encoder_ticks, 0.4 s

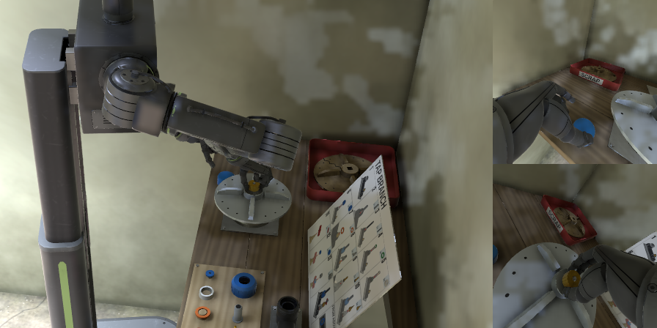R joints 77 14 -125 116 21 -76 116, 381 14 105, 0 0 -100, 98 19 0, 25, tips 11 19 104, 20 56 106, 5 56 105, -8 34 50, -18 33 45. L joints -42 28 -15 123 -38 -27 117, 314 177 74, 47 -57 -67, -77 -63 0, 43, tips 13 -1 105, 13 -77 106, 5 -36 62, -9 -34 55, -18 -33 50. Torso joints 899. Base. Camera 93 -1470 1279, 14 79 -59, 99 -13 6
2924,2212,629,3367,2291,1186,3363,25,11,19,104,20,56,106,5,56,105,-8,34,50,-18,33,45,1565,2361,1873,3449,1618,1746,3382,43,13,-1,105,13,-77,106,5,-36,62,-9,-34,55,-18,-33,50,899,0,0,2048

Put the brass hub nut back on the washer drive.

3038,2284,529,3327,2245,1718,2926,31,11,16,104,21,59,106,5,60,105,-8,34,50,-18,33,46,1564,2362,1874,3450,1619,1747,3382,43,13,-1,105,13,-77,106,5,-36,62,-9,-34,54,-18,-33,50,899,0,0,2048
